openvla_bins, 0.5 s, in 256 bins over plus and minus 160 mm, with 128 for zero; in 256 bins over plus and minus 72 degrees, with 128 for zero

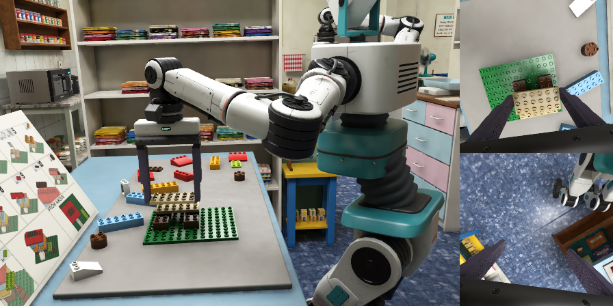R 372 -263 1556, 3 97 25, -62 21 -75, 128. L -123 92 854, 3 97 25, -100 3 0, 95. Base. Camera 1222, -3 -97 -25

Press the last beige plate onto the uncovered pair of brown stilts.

128 128 128 128 128 128 255 133 141 120 128 124 126 169 128 128 128
